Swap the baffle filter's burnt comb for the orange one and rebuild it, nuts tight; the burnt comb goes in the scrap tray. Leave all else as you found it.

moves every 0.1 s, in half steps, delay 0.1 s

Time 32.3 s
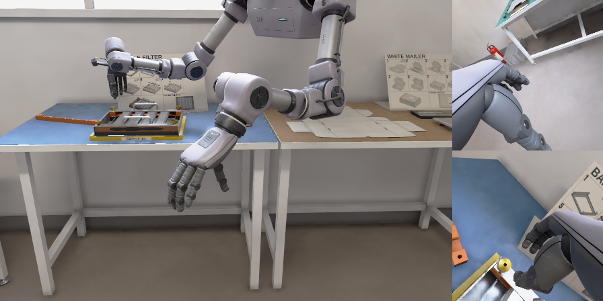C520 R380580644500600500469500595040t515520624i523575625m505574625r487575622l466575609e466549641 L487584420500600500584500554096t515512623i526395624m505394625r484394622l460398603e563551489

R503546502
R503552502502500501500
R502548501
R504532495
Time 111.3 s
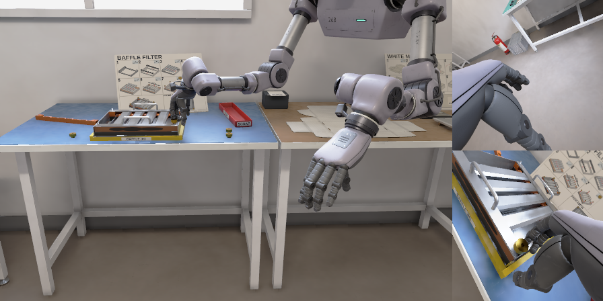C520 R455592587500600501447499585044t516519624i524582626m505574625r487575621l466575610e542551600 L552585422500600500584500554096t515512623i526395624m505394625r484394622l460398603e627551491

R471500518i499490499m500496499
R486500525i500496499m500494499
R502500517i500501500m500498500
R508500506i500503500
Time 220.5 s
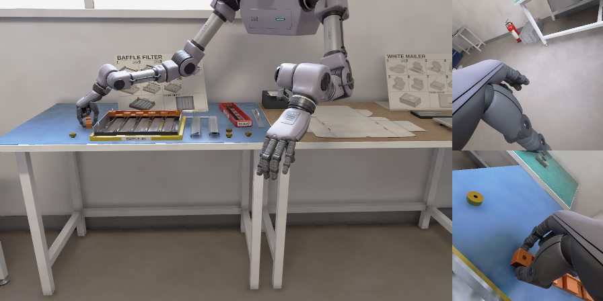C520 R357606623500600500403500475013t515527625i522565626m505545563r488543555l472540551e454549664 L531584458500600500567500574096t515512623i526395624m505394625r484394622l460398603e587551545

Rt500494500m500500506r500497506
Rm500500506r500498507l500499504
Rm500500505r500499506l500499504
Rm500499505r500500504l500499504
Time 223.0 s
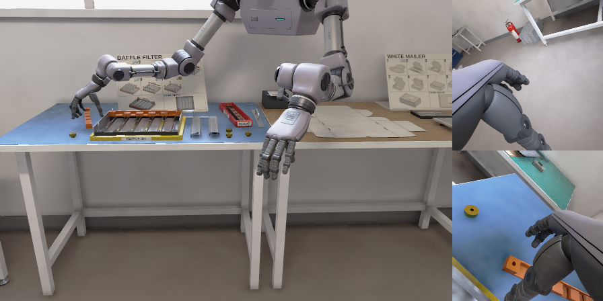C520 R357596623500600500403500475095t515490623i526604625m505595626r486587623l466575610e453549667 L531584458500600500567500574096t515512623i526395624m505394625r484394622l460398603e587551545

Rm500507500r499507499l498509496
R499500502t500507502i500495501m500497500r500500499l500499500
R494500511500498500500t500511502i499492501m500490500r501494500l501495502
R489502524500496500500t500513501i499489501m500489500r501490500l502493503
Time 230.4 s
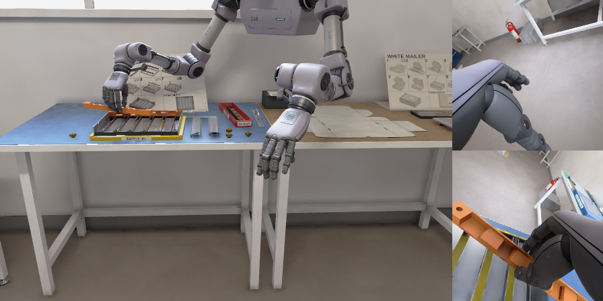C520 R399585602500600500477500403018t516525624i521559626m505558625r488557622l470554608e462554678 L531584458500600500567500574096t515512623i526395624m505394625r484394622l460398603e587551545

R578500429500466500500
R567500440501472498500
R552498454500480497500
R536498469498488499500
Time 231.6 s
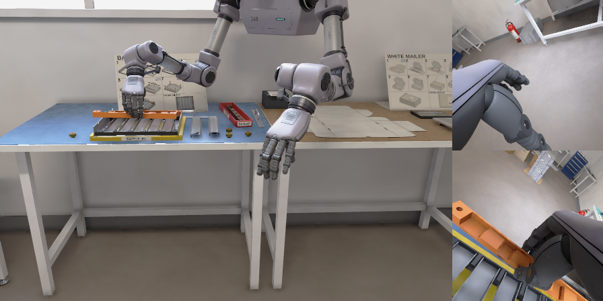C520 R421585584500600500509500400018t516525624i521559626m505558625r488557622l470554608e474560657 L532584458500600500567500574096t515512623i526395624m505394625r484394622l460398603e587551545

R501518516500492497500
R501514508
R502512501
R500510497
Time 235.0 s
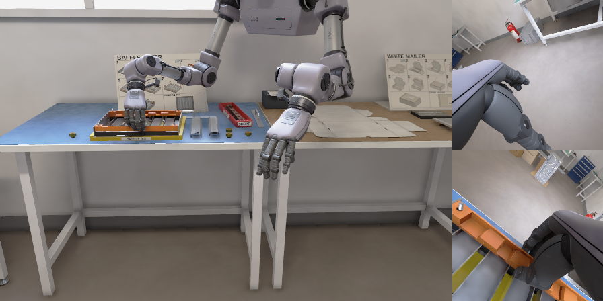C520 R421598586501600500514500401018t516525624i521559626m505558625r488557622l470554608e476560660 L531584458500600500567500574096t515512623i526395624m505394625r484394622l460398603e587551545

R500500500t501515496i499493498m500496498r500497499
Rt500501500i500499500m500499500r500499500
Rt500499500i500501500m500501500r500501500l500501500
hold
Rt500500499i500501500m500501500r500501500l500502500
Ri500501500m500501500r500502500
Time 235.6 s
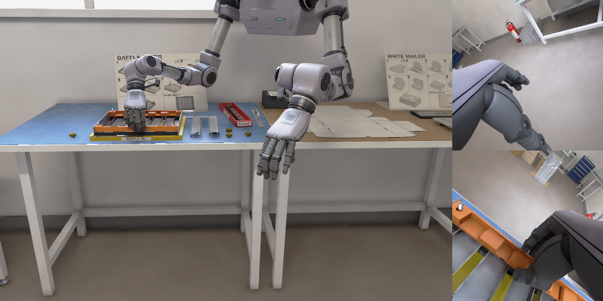C520 R421598586501600500514500401023t516523625i522561627m505560626r488558622l470555608e476560660 L531584458500600500567500574096t515512623i526395624m505394625r484394622l460398603e587551545

Rt500496500i500505500m500505500r500505500l499505500
Rt499494500i501509499m500510500r499511499l498510501
Ri501510499m500510500r499511499l498511501
Rt499499500i501506499r499508500l498511501
Rt500502500
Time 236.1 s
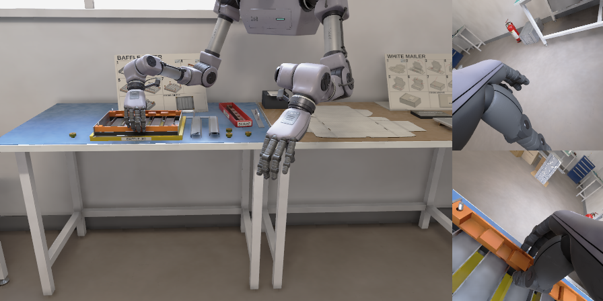C520 R421598586501600500514500401036t515518624i522569626m505569626r487568622l468565609e476560660 L531584458500600500567500574096t515512623i526395624m505394625r484394622l460398603e587551545

Rt500504500l499504500
R500494500t500504500
R500482500l500501500
R499466502500502500500
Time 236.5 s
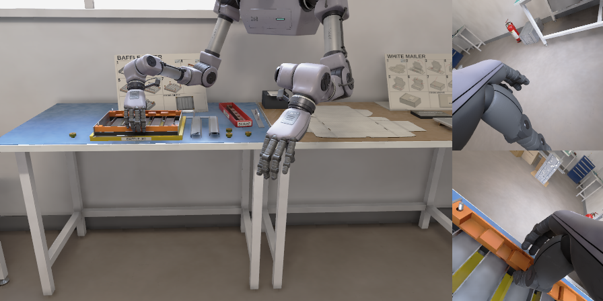C520 R421598586501600500514500401035t515521624i523571625m505571626r487571622l467572609e476560660 L531584458500600500567500574096t515512623i526395624m505394625r484394622l460398603e587551545

R500452503500504500500
R505448514500512500500
R509462532500524500500
R515478546501532498500
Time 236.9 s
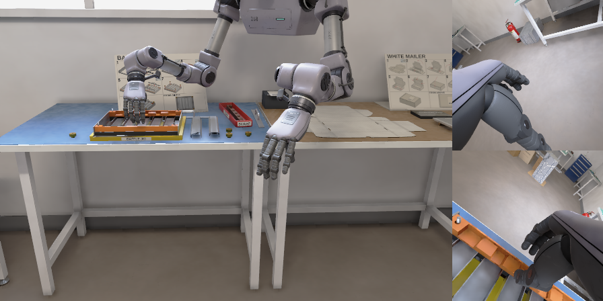C520 R421589587501600500510500401034t515522624i523571625m505571626r487571622l467572609e475560662 L531584458500600500567500574096t515512623i526395624m505394625r484394622l460398603e587551545

R517490550501534498500
R517496548500534500500
R514500545500536500500
R514500545500536500500
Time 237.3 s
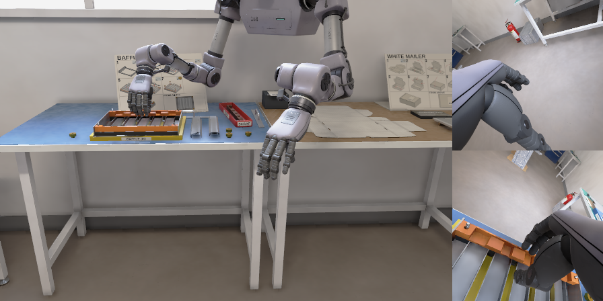C520 R424586597501600500486500401034t515522624i523571625m505571626r487571622l467572609e481563673 L531584458500600500567500574096t515512623i526395624m505394625r484394622l460398603e587551545

R514500545500536500500
R515502544500534500500
R513502542500534500500
R514500541502534501500
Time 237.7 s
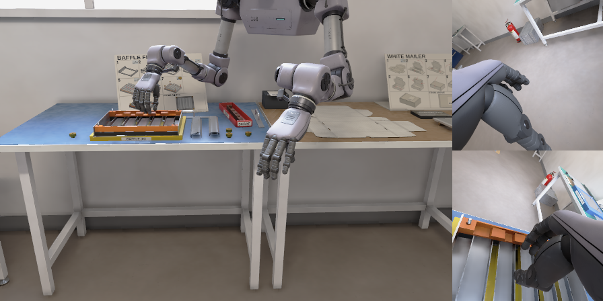C520 R427586607501600499460500408034t515522624i523571625m505571626r487571622l467572609e489563684 L531584458500600500567500574096t515512623i526395624m505394625r484394622l460398603e587551545

R513500542502536501500
R515500544500536500500
R513502542500534500500
R513500542502534501500
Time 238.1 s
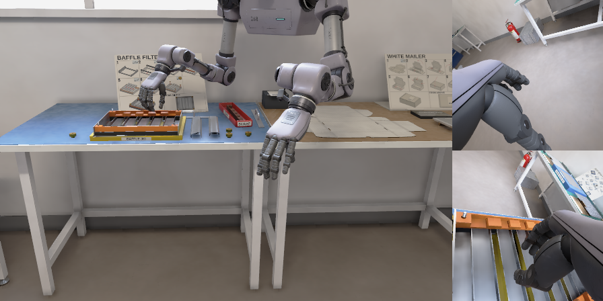C520 R430586616501600499438500421034t515522624i523571625m505571626r487571622l467572609e498563690 L532584458500600500567500574096t515512623i526395624m505394625r484394622l460398603e587551545

R513500542502536501500
R515500544502536501500
R515502546500536500500
R516502549500534500500
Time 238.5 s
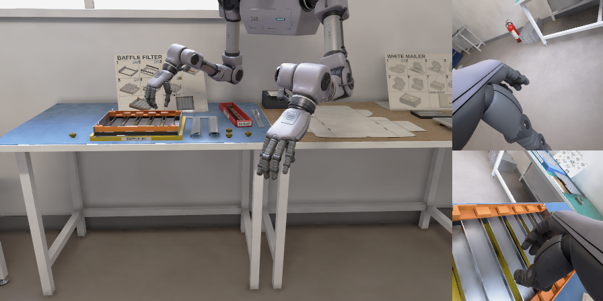C520 R433586625500600499420499440034t515522624i523571625m505571626r487571622l467572609e508563694 L531584458500600500567500574096t515512623i526395624m505394625r484394622l460398603e587551545

R516500552503534500500
R514502548503532500500
R513506540500528500500
R508508526500518500500
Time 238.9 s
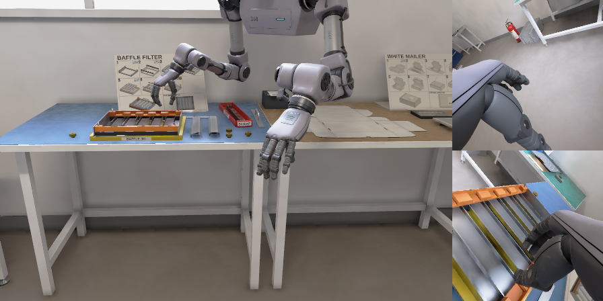C520 R436586635500600500408500461034t515522624i523571625m505571626r487571622l467572609e515560699 L531584458500600500567500574096t515512623i526395624m505394625r484394622l460398603e587551545

R503504512
hold
R500500500502500501500
hold
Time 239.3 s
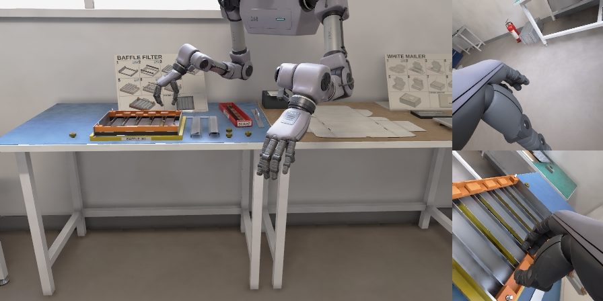C520 R437587638500600499405500469034t515522624i523571625m505571626r487571622l467572609e518559701 L531584458500600500567500574096t515512623i526395624m505394625r484394622l460398603e587551545

hold
B500503499
B499511494
B499523487
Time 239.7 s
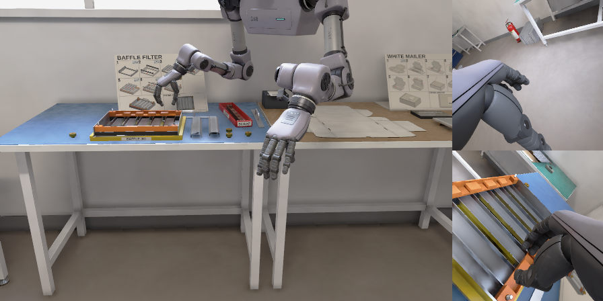C520 R437587639499600500405499469034t515522624i523571625m505571626r487571622l467572609e519559700 L531584458500600500567500574096t515512623i526395624m505394625r484394622l460398603e587551545

B499536480
B499547475
B499555470
B499562465
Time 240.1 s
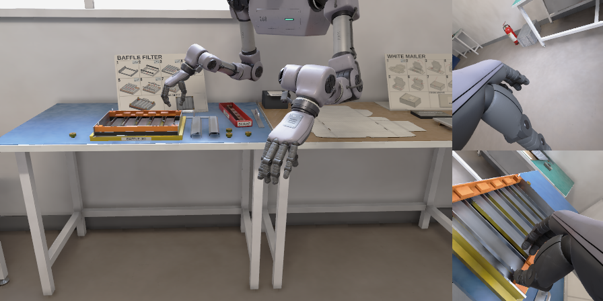C520 R448587636500600500403500474034t515522624i523571625m505571626r487571622l467572609e532559693 L532584451500600500571500570096t515512623i526395624m505394625r484394622l460398603e592551534

B499566463
B499566464
B499564465
B499559468
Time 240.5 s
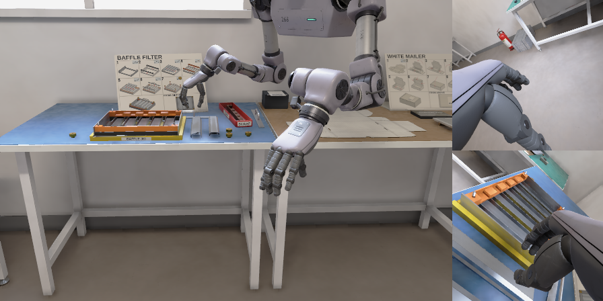C520 R468587628500600500401500484034t515522624i523571625m505571626r487571622l467572609e558559677 L533584435500600500578500562096t515512623i526395624m505394625r484394622l460398603e601551513

B499552472
B499540477
B499529483
B500517490
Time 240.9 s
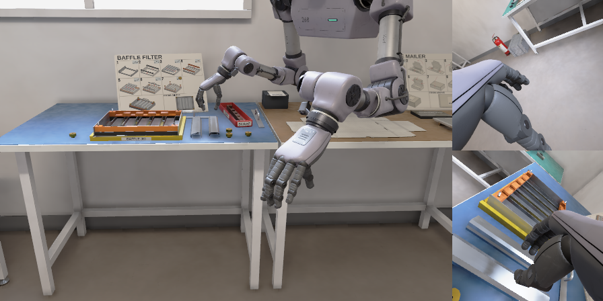C520 R484587620500600500400500493034t515522624i523571625m505571626r487571622l467572609e577559661 L533584422500600500583500556096t515512623i526395624m505394625r484394622l460398603e606551494

hold
hold
hold
hold
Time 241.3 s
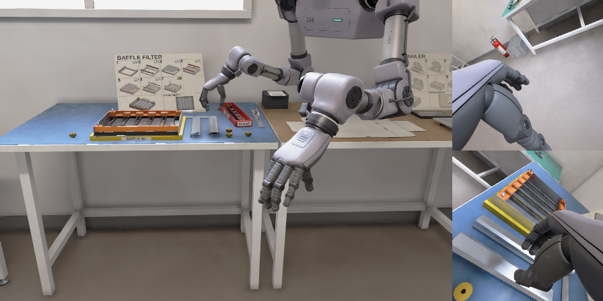C520 R487587619499600500400499494034t515522624i523571625m505571626r487571622l467572609e581559658 L531584421500600500584500554096t515512623i526395624m505394625r484394622l460398603e607551490

hold
hold
hold
hold
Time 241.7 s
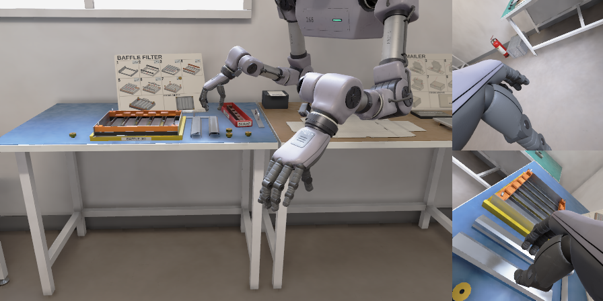C520 R487587619500600500400500494034t515522624i523571625m505571626r487571622l467572609e581559658 L531584421500600500584500554096t515512623i526395624m505394625r484394622l460398603e607551491

Rt500497501i500504501m500502500r500500499
Rt500487502i501515502m500510501r501491495l501495499
Rt500475501i502524501m500522501r502476479l504480492
Rt500471498i502524499m500529500r502470459l507466471
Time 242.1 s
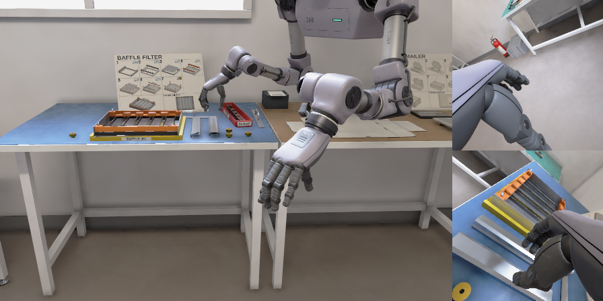C520 R487587619500600500400500494050t515515626i524581627m505577626r488565619l467569608e581559658 L531584421500600500584500554096t515512623i526395624m505394625r484394622l460398603e607551490

Rt500478497i502519497m500525499r501479455l505472456
Rm500514498r500493468l502488462
hold
Rr500501494l500501494
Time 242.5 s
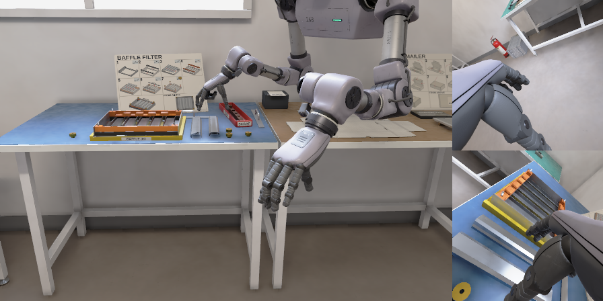C520 R487587619500600500400500494096t515489623i526605625m505606626r489539569l473537563e581559658 L531584421500600500584500554096t515512623i526395624m505394625r484394622l460398603e607551490

R500502500t500505501i500499500m500499500r500501498l500500498
R500510500t500509501i500495501m500495500
R500522500t500512501i499492501m500492500
R501536498t500511500i499491500m500490500
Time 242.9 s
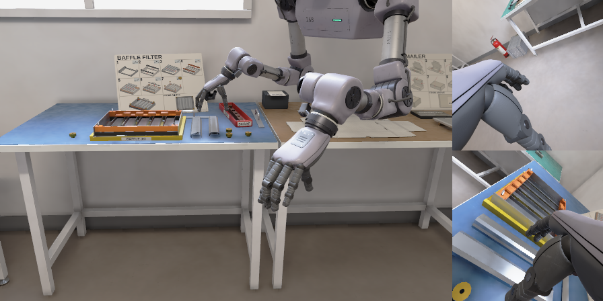C520 R487588619500600500400500494092t515495624i526601625m505603625r489540566l473537560e581559658 L531584421500600500584500554096t515512623i526395624m505394625r484394622l460398603e607551490

R503546500t500511500i499490500m500489500
R503542500t500511500i499490500m500489500
R500530500t500508500i499490500m500489500
R500518500t500508500i499490500m500489500
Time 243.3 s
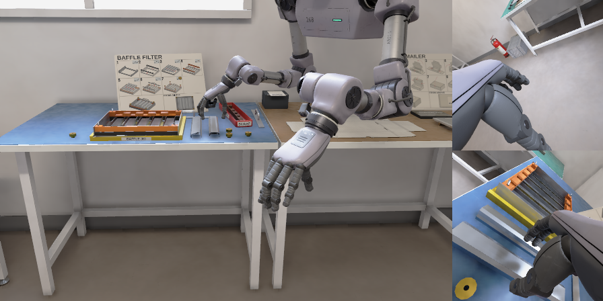C520 R487597619500600500400500494065t515509624i524588626m505589625r489540566l473537560e583559657 L532584421500600500584500554096t515512623i526395624m505394625r484394622l460398603e607551490

Ri499491500m500490500
Ri500495500m500495500
Rt500501500i500499500m500499500
Rt500509499i500496499m500496499r500500498l500500498
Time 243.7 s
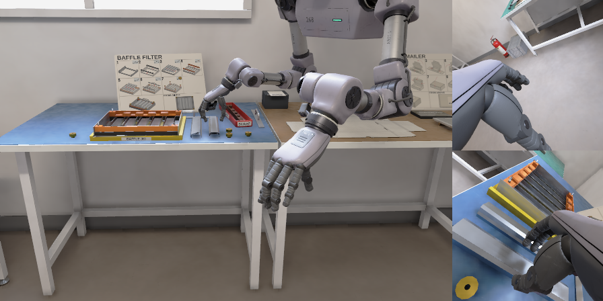C520 R487598619500600500400500494049t515515624i523579626m505579625r489540566l473537560e584559657 L531584421500600500584500554096t515512623i526395624m505394625r484394622l460398603e607551490

Rt500501500i500499500m500498500r500500499l500500499
Rt500506500i500496500m500496500
R498500499t500497500i500501500m500501500r500500501l500500501
Rm500501500
hold
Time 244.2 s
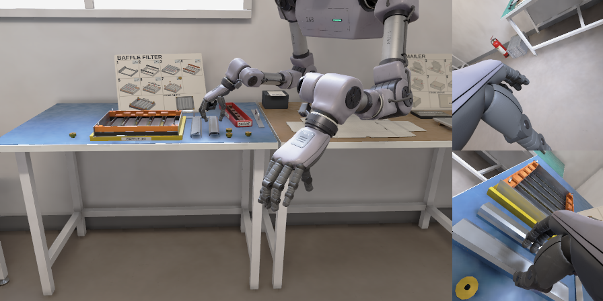C520 R487598619500600500400500494041t515520624i523576625m505576625r489540565l473537559e584559657 L531584421500600500584500554096t515512623i526395624m505394625r484394622l460398603e607551490

hold
hold
R500508500
R500518500500502500500
R502524501
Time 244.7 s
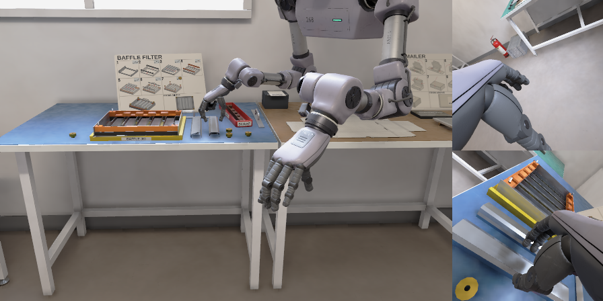C520 R487599619500600500400500494046t515516624i523578625m505577625r489540566l473537559e584559657 L531584421500600500584500554096t515512623i526395624m505394625r484394622l460398603e607551490

R502526501
R500522500
R500518500
R500508500
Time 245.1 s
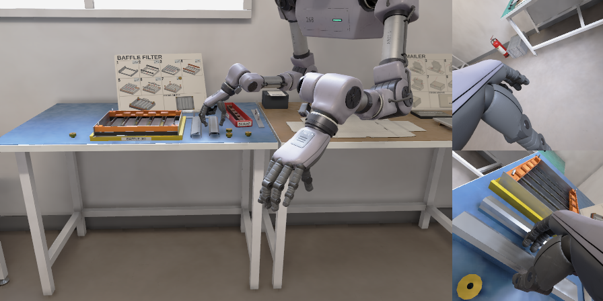C520 R487604619500600500400500495046t515516624i523578625m505577625r489540566l473537559e585559656 L531584421500600500584500554096t515512623i526395624m505394625r484394622l460398603e607551490

hold
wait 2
Rt500502500i500499500m500499500
Rt500505500i500496500m500496500
hold
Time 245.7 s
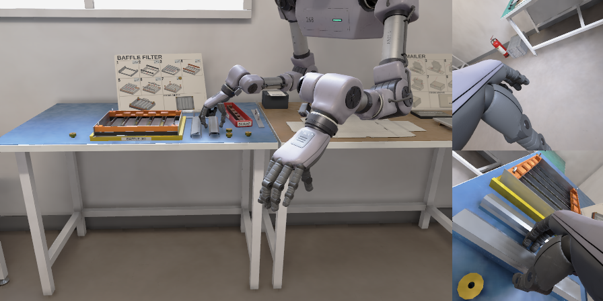C520 R487605619500600500400500495045t515517624i523577625m505577625r489540566l473537559e585559656 L531584421500600500584500554096t515512623i526395624m505394625r484394622l460398603e607551490

Rt500504500i500496500m500496500
Rt500498500i500496500m500496500
Ri500496500m500501500
Rt500502500i500501500m500499500
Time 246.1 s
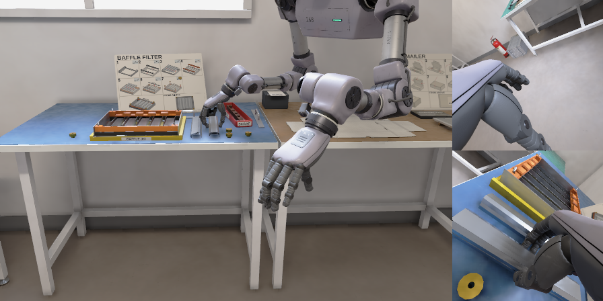C520 R487605619500600500400500495039t515519624i523572625m505572625r489540566l473537559e585559656 L531584421500600500584500554096t515512623i526395624m505394625r484394622l460398603e607551490

Rt500508499i500499499m500498499r500500498l500500499
Rt501513498i500496499m500495499r500500497l500500497
Rt501512498
R498498499i500495499m500494498r500500497l500500497
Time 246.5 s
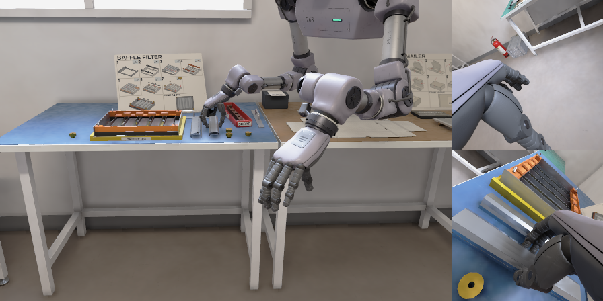C520 R487605619500600500400500495036t515521624i523572625m505573625r489540564l473537558e585559656 L532584421500600500584500554096t515512623i526395624m505394625r484394622l460398603e607551490

R498490499t501511498i500494499r500500497l500500498
R498476499l500500498
R497458500m500494499r500500497l500500498
R490440500
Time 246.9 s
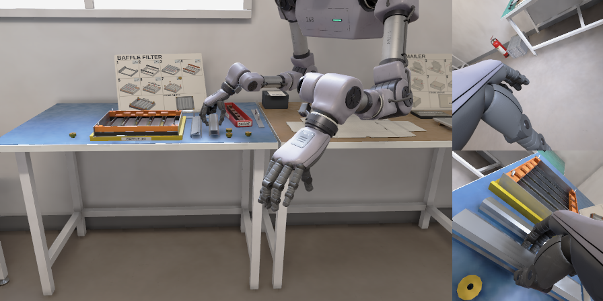C520 R487602619500600500400500495036t515521624i523572625m505572625r489540561l473537555e585559656 L531584421500600500584500554096t515512623i526395624m505394625r484394622l460398603e607551490

R464430498498500499500r500501497l500501498
R436430495496500499500
R412446494
R398464493497500500500r500501499l500501499
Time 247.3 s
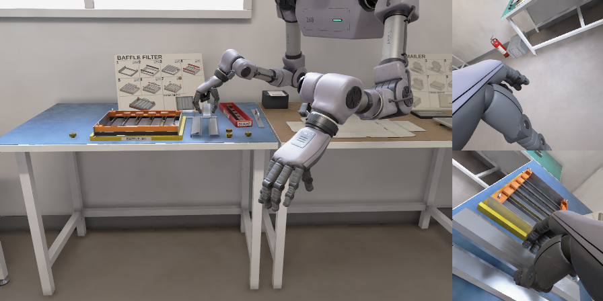C520 R478588618500600498400500495036t515521624i523572625m505572625r488541557l473538553e574560660 L531584421500600500584500554096t515512623i526395624m505394625r484394622l460398603e607551490

R390480490496500499500
R392492491496500499500
R390496493r500501499l500501499
R393500492497500500500
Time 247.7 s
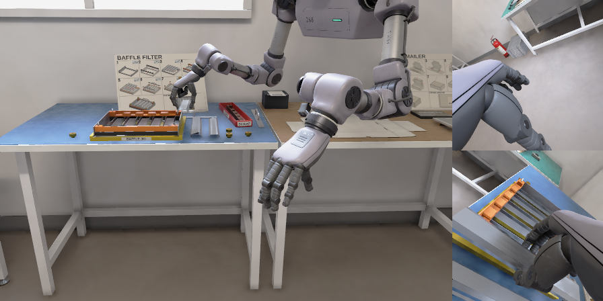C520 R455585617501600496400501495036t515521624i523572625m505572625r488542557l472539552e548559663 L531584421500600500584500554096t515512623i526395624m505394625r484394622l460398603e607551491

R400510490496500502500
R416520492496500502500
R449530494
R480534497
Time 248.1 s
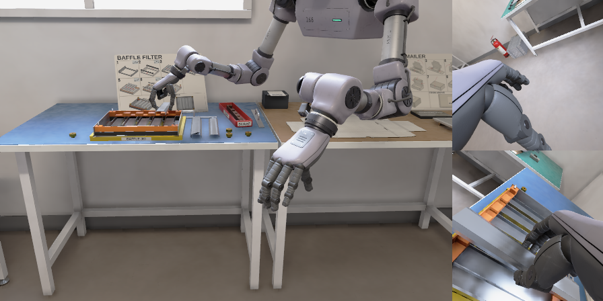C520 R435587615501600493400501495036t515521624i523572625m505572625r488543556l472540551e532557657 L531584421500600500584500554096t515512623i526395624m505394625r484394622l460398603e607551491

R498526499
hold
hold
hold
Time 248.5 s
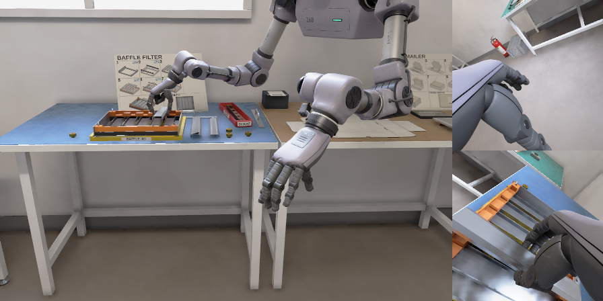C520 R434591615501600493400500495036t515521624i523572625m505572625r488543556l472540551e531558655 L532584421500600500584500554096t515512623i526395624m505394625r484394622l460398603e607551491

R500500500500500503500
R500502500502500504500
R501506498504500505500
R501510498
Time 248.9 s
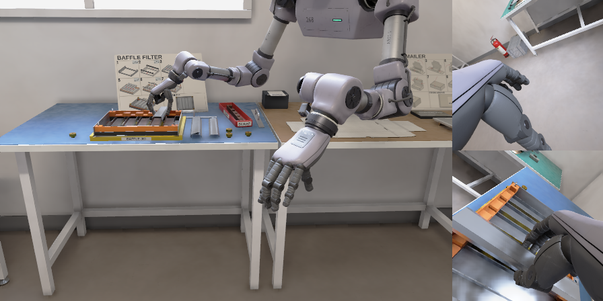C520 R434591615498600494400498495036t515521624i523572625m505572625r488543556l472540551e532558655 L531584421500600500584500554096t515512623i526395624m505394625r484394622l460398603e607551490

R500512500
R499512502
R500512503
R502510504
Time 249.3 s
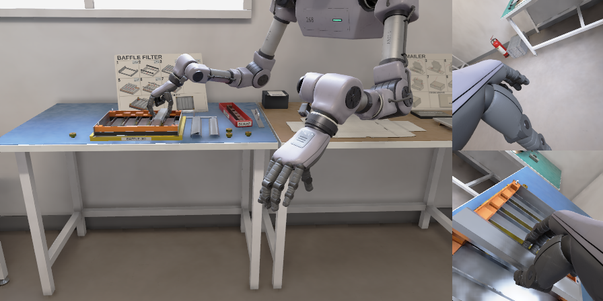C520 R434594615497600495400497495036t515521624i523572625m505572625r488543556l472540551e533559653 L531584421500600500584500554096t515512623i526395624m505394625r484394622l460398603e607551490

R501510506
R498510506
R498510503503500500500
R500510500507500500500
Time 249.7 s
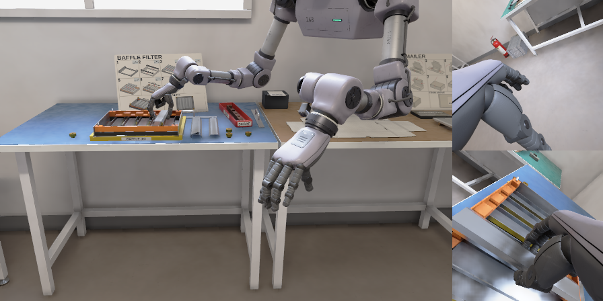C520 R434596616497600495400497495036t515521624i523572625m505572625r488543556l472540551e534559654 L531584421500600500584500554096t515512623i526395624m505394625r484394622l460398603e607551490

R501510496510500500500
R501510496508500499500
R500508497506500499500
hold
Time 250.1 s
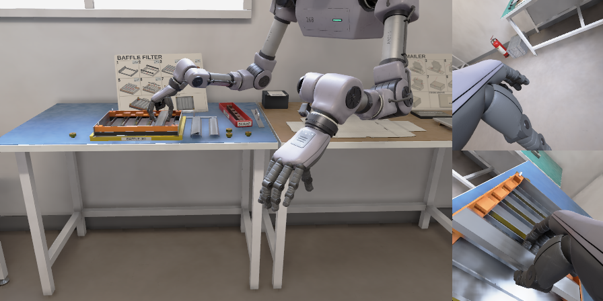C520 R434598616498600501400498495036t515521624i523572625m505572625r488543556l472540551e534560650 L532584421500600500584500554096t515512623i526395624m505394625r484394622l460398603e607551490

R501500498502500501500
hold
hold
Rt501510498i500496499
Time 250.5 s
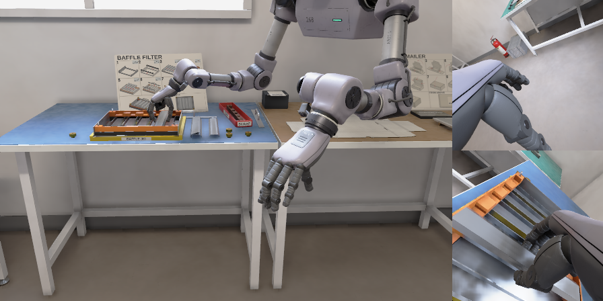C520 R434598615497600502400498495036t515521624i523572625m505572625r488543556l472540551e534560649 L531584421500600500584500554096t515512623i526395624m505394625r484394622l460398603e607551490

Rt500505499i500498500m500498499
Rt500499500i500501500m500501500
hold
Rt500499500i500501500m500501500
R497494500t500499500i500501500m500501500
R497486500
